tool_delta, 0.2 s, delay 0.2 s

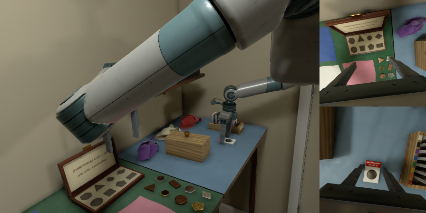R 315 569 1163, -9 99 7, 58 0 82, 76. L -166 372 794, 0 100 0, 60 0 80, 128. Base. Camera 589, -2 30 95, 100 8 0

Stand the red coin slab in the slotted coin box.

R510500501499472500500 L500500500500500500500 B500500500
